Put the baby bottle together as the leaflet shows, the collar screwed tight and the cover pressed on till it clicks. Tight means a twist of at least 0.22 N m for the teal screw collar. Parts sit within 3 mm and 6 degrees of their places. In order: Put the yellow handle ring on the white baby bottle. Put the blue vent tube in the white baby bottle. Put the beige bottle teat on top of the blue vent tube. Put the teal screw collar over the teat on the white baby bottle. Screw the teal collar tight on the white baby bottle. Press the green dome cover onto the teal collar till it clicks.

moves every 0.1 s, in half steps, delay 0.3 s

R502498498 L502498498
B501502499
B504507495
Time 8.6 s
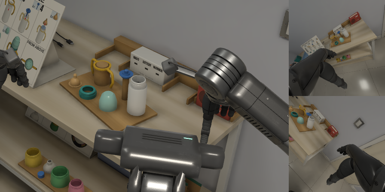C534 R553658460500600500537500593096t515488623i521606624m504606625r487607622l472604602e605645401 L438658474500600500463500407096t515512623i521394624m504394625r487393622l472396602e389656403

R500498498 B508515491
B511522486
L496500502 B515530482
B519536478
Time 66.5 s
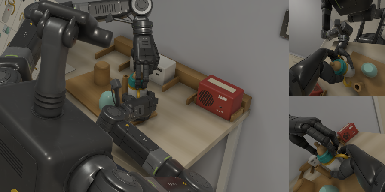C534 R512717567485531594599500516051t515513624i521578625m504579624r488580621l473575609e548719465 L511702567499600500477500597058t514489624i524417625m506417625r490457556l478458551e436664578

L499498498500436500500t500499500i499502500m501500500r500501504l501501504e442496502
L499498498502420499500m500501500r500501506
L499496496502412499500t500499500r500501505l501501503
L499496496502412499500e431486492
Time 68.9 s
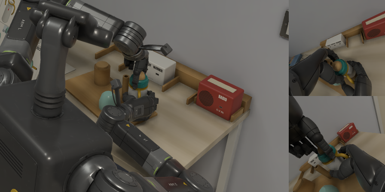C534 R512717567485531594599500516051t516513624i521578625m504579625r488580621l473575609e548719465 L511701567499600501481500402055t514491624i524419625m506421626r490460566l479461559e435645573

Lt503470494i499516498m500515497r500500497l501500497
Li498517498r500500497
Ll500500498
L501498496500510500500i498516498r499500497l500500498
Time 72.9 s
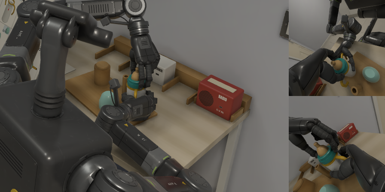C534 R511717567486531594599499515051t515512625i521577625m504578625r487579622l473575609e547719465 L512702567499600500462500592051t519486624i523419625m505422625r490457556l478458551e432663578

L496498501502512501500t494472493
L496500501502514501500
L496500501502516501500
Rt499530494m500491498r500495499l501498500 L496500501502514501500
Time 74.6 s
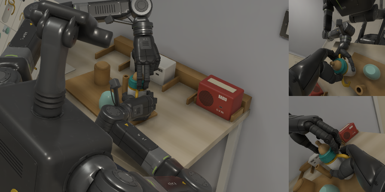C534 R511717567485531594599499515045t515515624i521574625m504576624r488579622l473578609e547719465 L512702566500600497476503597053t512486624i524416625m505419626r490457556l478458551e436664578

Lt501507500i500497500m501497500r500501502l500501501
Lt502505500i500497500m501498499r500500504l501502505
Rt498526494 Lt502503500m502499499r500501504l500501504
Lt502500500l501502504
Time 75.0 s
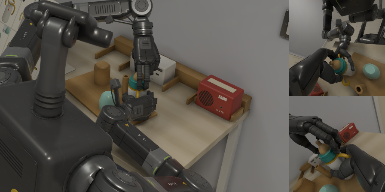C534 R511717567485531594599500516044t516516624i521574625m504576624r488579622l473578609e548719465 L512702566500600498476502597061t512489624i524413625m505415626r490457556l478458551e436664578

Lr500503504l500501504
Li500501500m501502499r500502504l501501504
L498496499502496501500r500501505
L496498501505478503500m500503500r500500502
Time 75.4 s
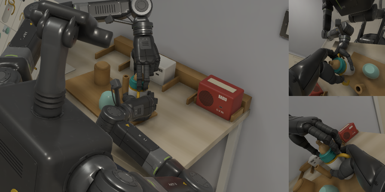C534 R512717567485531594599500516044t516516624i521574625m504576624r488579622l473578609e548719465 L512702566500600498476502597065t515492624i524411625m507412625r490459561l479461556e436664578

L497498503505456503500m500503500r500500502l500500501
L497498503502434501500m500504500
L499500502502420499500e425496498
Rt497525495i500490498m501492498 L500500500502412499500m499506500
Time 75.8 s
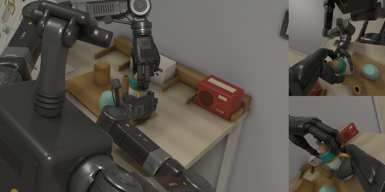C534 R512717567485531594599500516044t516516624i521575625m504576625r488579622l473578609e548719465 L512702566498600500463499593066t515492624i524411625m507411625r490460566l479461559e432663578

L499498498502410499500m499506500
L499496498502410499500m499506500e439486490
L499496498501416498500t500496500m499501500
L499496498501430498500t500491500m500499500
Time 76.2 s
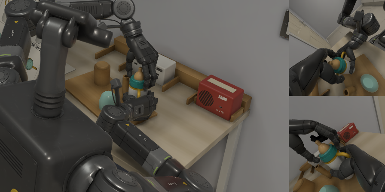C534 R512717567485531594599500516044t515516624i521574625m504576625r488579622l473578609e548719465 L511702567498600500420498560065t515492624i524411625m507414625r490460566l479461560e419662578

L501498498501450498500t500496500i500503500m500502500r500500499
L501496498502472499500t501489499i499507500m500507499r500500498l500499498
Lt501481497i499512500m500512498r500500497l501500497
Lt502474494i499516499m500515497r500500497l501499497
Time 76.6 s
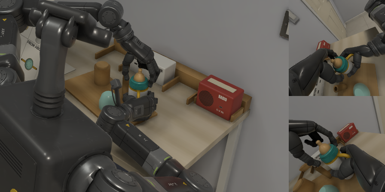C534 R512717567485531594599500516044t515516624i521574625m504576625r488579622l472578609e548719464 L511702567499600500401499516058t515486624i524411625m506415625r490460566l479461560e412660576

Lt502477495i499516499r500500497l501499497
Lt502475494i499519498m500514497r500500497
Lt502474493i499519498m500514497r500500497l500500498
Lr500500497l500500498
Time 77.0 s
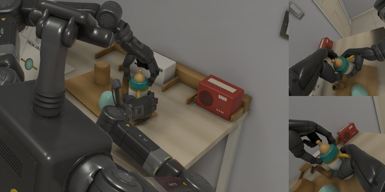C534 R512717567485531594599500516044t515516624i521574625m504576625r488579622l472578609e548719464 L511702567498600500401498512048t515481624i524415625m506422625r490460562l479460556e411660576

Ri500492499m500493498r500494499 Lt503473493l500500498
Lr500499497l500499498
L499498496500506500500
L499498496500514500500
L499498498500522500500t504474493r499499499l500499499
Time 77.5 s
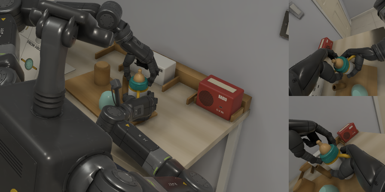C534 R512717567485531594599500516044t514516624i521574625m504576624r487579622l472578609e548719464 L512702567498600500401498512047t515481624i525416625m506423625r490460559l479460553e411660576

Rt500526495 L499498498500528500500e507500502
L499498496500532500500
Ri500494499 L499498496500532500500t501475493i498519497m500511497r500498499
Rm500494499 L499498496498534501500
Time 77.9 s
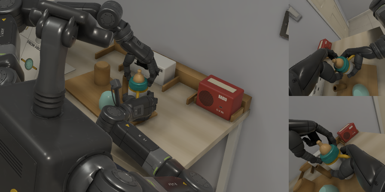C534 R512717567485531594599500516044t514516624i521573625m504576624r487579622l472578609e548719465 L512702567499600500402499522045t516480624i524416625m506424625r490459557l478458552e412660577

L497498497499534502500
Rt501526494 L497498497501534502500
Ri499497500 L497498497500534500500
Rt501525495 L497498497500530500500t499478494i500520498m500509498
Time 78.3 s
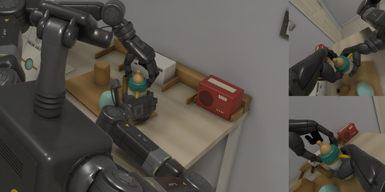C534 R511717567485531594599499516043t514516624i521571625m504576624r487578621l472578609e548719465 L512702567499600500409499542043t517479624i523415625m506426624r490457556l478458551e415661577

Rl501495500 L495500497499522502500
L495500495499516502500t502484496i500522498
Ri500498499 L495500495501512502500
L495500495501512502500
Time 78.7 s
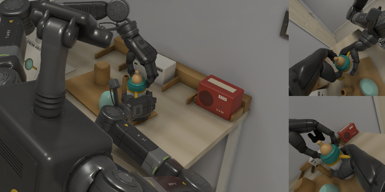C534 R511717567485531594599499516040t514517624i521570625m504574624r488578621l473579609e548719465 L512702567500600500419500559036t515473623i522415625m506429624r490457556l478458551e419662578

Rt502525495 L493500496501514502500i500522497
L493500496501514502500m500504499
Ri500499500 L495500495501514502500t501487496i501521498
Rl500494500 L495502495499514502500i501519498e508494500
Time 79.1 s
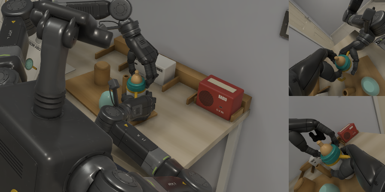C534 R511717567485531594599499516040t514517624i521570624m504574624r488578621l473579609e547719465 L512702567500600500423500564035t515472623i522415625m506430624r490457556l478458551e420663578

L493502496499514502500t503492498i501516499m500501500
Rt503525495 L493500496501514502500t503494499i502515499
L493502496501514502500t503495499i502514499m500499500
Rl499494501 L493502496501514504500i501518498
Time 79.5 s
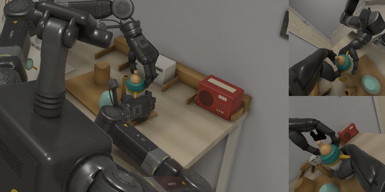C534 R510717567485531594599498516040t514516624i521570624m504574624r488578621l473579609e547719465 L512702567500600500428500570030t513469622i522416625m506432623r490457556l478458551e422662578

Rt503526495m500497499 L493502496501514504500t502496499i501517498
L493502496501514502500t502495499i501518498
Rl499495500 L491502496501514502500i502517498
L491502496499514502500i502515499
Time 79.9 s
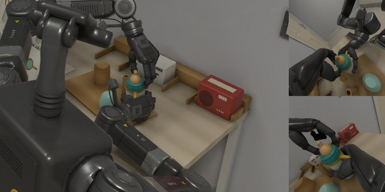C534 R510717567485531594599498516040t514516624i521569624m504574624r488578621l473579609e547719465 L512701567500600500434500575031t515470622i522415625m506431623r490457556l478458551e424662578

R499498498500500500500 L499498498500500500500t500496499i502514499m500502500
Rt504526495l499494500 Lt500497499
Rr500494499l499493500 Lt500492498i501522497m500507499
Rt502524495m500496499l500493500 Lt501491498
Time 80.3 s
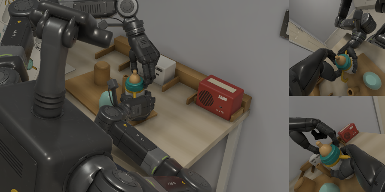C534 R510717567486531594599498516040t514516624i521569624m504574624r488578621l473579609e547719466 L513701567500600500439500579031t515470622i521416625m506431623r490457556l478458551e425662578

Rt501524495
L499498496500500500500i501516498
L499498498t502494498i501514498m500499500
Rl501493500
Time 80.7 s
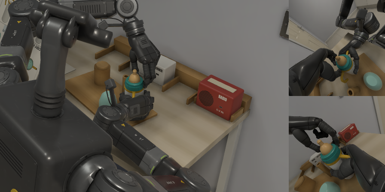C534 R509717567486531594599496516040t516517624i521570624m504574624r487578621l472578609e546719466 L513701567501600500436500577025t514469622i523420625m506438622r490457556l478458551e425662578

Rt500524495 Lt502494499
hold
Lt502495499i500512498
L495498495501494502500t501498499i500505499
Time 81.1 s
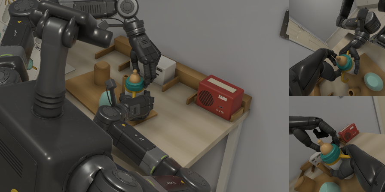C534 R509717567486531594599497516040t516517624i521570624m504574624r487578621l472578609e547719466 L514701567501600500436501577025t514469623i524420625m506437622r490457556l478458551e425662578

L493498496501482502500t500500499i500499500
L493496496501482502500t500501500i500499500m500499500
L495496497500490500500t501503500i500499500m500498500
Rt499523495 Lt501503500i500501500m500497500
Lt502506500i500498500m500494500
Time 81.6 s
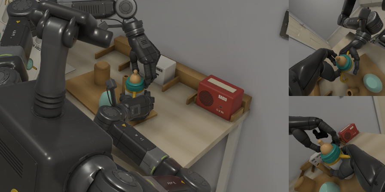C534 R510717567486531594599497516039t516518624i521570624m504574624r487578621l472578609e547719466 L513701567500600500430500571028t512469622i524416625m506436622r490457556l478458551e423662578

Rl502493500 Lt502518502i500493500m500482502r500501502l500500503
Lt501518502i501491500m500478502r500502506l501502505
Rt498521496i500497500r501493499 Li501493500m501479502r500501504l501503504
Rt496519496m500495499l503494500 Li500496500m500493501r500501506l501502504
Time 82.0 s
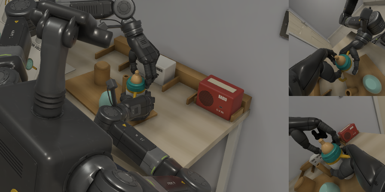C534 R510717567486531594599497516038t517519624i521571625m504574624r487578621l471578609e547719466 L513702567500600500429500570043t514477623i523411625m506428623r490457556l478458552e422662578

Rl504494500 Lt501502500i500501500m500502500r500501505l500501504
Rt495516497m500496499 L499498498i500504500m500505500l500500503
Rt494515497i500497499 Li500506500m500504500
Rl504495500 Li500505500r500500501
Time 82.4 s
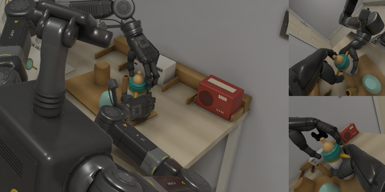C534 R510717567486531594599498516038t518520624i521572625m504574624r487578621l471578609e547719466 L513701567500600500429500571068t514490624i524404625m506411625r490459564l479461558e422662578

Ri500498500m500497499 Li500505500
Rt495518496i500498500m500496499
Rt495519496i500497500 Li499504500
Rl503495500 L499498498500492500500i499504500
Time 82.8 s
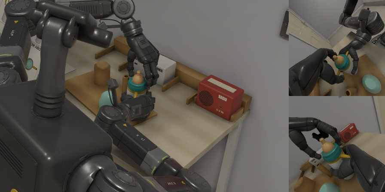C534 R510717567485531594599498516038t516519624i521571625m504574624r487578621l472578609e547719466 L513701567500600500429500571064t515491624i524409625m506415625r490460566l479461559e422662578

Rt495518496r501493498 L499496498500474500500i499505500
Rt495517496 L499496498502452499500
Rt495516497i500498499 L499496496502432499500i500504501e454488492
Rr501494499 L499498496500420500500
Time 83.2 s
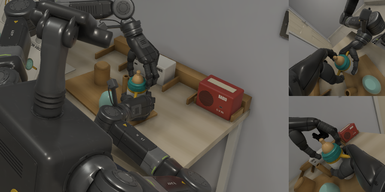C534 R510717567486531594599498516038t516519624i521571625m504574625r487578621l472579609e547719466 L513702567500600500424500565063t515491624i523411625m506415625r490460566l479461559e421662578

Rt495517497i500498500 L499496496499414498500i500499500
Rt495519496i500497500 L501498496499412498500i500499500e474476489
Rt495520496i500496500 L501496496500412500500i500500499
Rt495519496 L501496496500418500500t500495500i500504500m500504500
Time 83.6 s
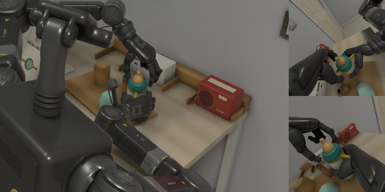C534 R510717567486531594599498516038t516520624i521571624m504574625r487578621l472579609e547719465 L512702567500600501402500521061t515491624i523414626m506415625r490460566l479461559e412660577

Rt495517496i500497499 L501498498500432500500i500509500m500505500
Rt495516497i500498499 L501498498499452498500t500500501i500506500m500505500
Rt496513498i500498500 L501498498500476500500t502501500i500505500m500505500
Rm500497499 Lt503499500i501500500m500501500
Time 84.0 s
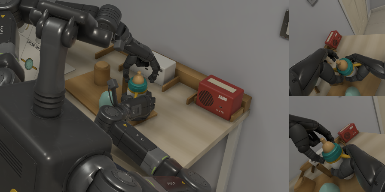C534 R510717567486531594599498516037t515520624i521572625m504574624r488578621l472579609e547719465 L512701567500600500405500468056t513489624i523418625m506419625r490460566l479461559e412655575

L501498496500498500500t503489499i500504499m500503499r500500499l500500499
Lt504478498i499508499m500507498r500500497l500500497
Rt496511498 L501498496t504469495i499513498m500512497l501500497
Rt496510498 Lm500509498r500500497l501499497
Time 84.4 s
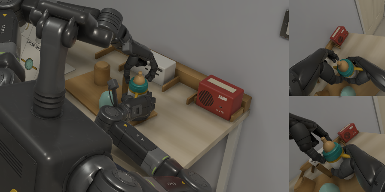C534 R510717567485531594599498516038t514520624i521573625m504574624r488578621l473579609e547719465 L512701567500600500409500458052t512490624i524422625m506422625r490460566l478461559e413654576

Rt496509498 Lt503502501i501496501m500496502r500500502l500500502
Rm500498500 Lt505506501i501494501m500491503r500500502l500500503
Lt506504501i501496501m500492503l500501503
Rt496515497i500491499m500493499 L501500496500508500500i500500501m500499501r500500502
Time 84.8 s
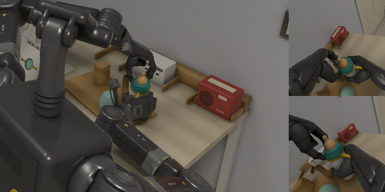C534 R511717567486531594599498515038t515521624i521574625m504574624r488578621l473578609e548719465 L512701567500600501410501457031t511477623i523429624m506432623r490460563l479460556e413654575

Rt497515497i500492499 L501500496500516500500t507498501i500502500m500502500
Ri500493499 L501500496500524500500t507497501m500503500r500500501
Rt498512498i500496499m500496499l503496500 L501500496498530501500t507495501
Rt499510499i500497500m500497500r500496499l502497500 L501500496498534501500t506494500
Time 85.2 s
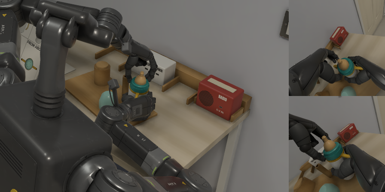C534 R511717567485531594599498516037t514520624i521572625m504573625r488577621l473578609e547719465 L512701567501600501408501462043t513484624i524426626m506425626r490460566l479461559e413655575

Rt499509499i500498500l502496500 L501500496498536501500t505493499e496506499
Rt499509499 L501498496500536500500
Rt499507499i500498500m500498499r500498500l501500500 L501498496500536500500t503494499i500501500
Rt499506499r500499500 L501498496500536500500t501494499
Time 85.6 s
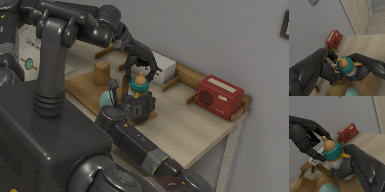C534 R511717567486531594599498516038t514520624i521573625m504573625r487577621l473578609e547719465 L512701567500600500402500482040t517482625i524426625m506427626r490460566l479461559e411657576

Rt499505500i500499500r500498500l501498500 L501498496500536500500t500494499
L501498496498536501500t499495499i500503500
Rt500507499i500498500l500496500 L500500494498536501500
L500500494498536501500t498499500
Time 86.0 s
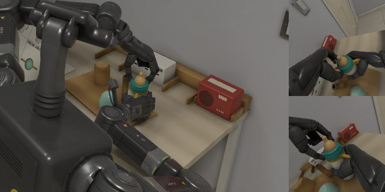C534 R510717567486531594599498516038t515520624i521573625m504573625r487578621l473579609e547719465 L513701567500600501400500505036t519478624i523426625m506427626r490460566l479461559e411658576

Rl501496500 L498500494500538500500t498502501i501502500
Rl501496500 L498500494500538500500t498504501e516506504
Rt500509499i500498500r500497500 L498500492499538502500
Rt500510499m500498500 L498500492499536502500t499502500i502503500
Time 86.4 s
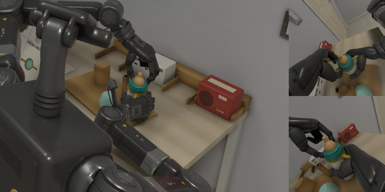C534 R510717567486531594599497516038t515519624i521572625m504572625r487578621l473577609e547719465 L513701568501600501404500528034t517476624i523427626m506427626r490460566l479461559e413660577

Rl500496500 L498502492499538502500
L496502493499538502500
Rt501509499i500501500l499497501 L495502491499538502500i503502500
Rt501508499m500499500 L495502491499538502500e526500503
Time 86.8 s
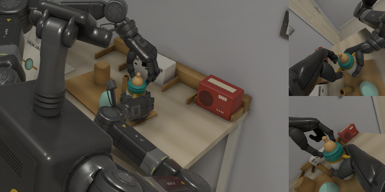C534 R509717566486530594599497516038t514518624i521571625m504572625r487577621l473577609e547719465 L513701568501600501413500549037t515479625i522427626m506427626r490460566l479461559e417661577

R507498502i500499499m500501500r500498500 L495502491499538502500
Rt502510499i500497499l499497500 L495504491499532502500
Rt502514498i500496499m500499499 L493504490499524502500i504501500
Rt502520497i500495499m500495499l499499500 L493504490501520502500
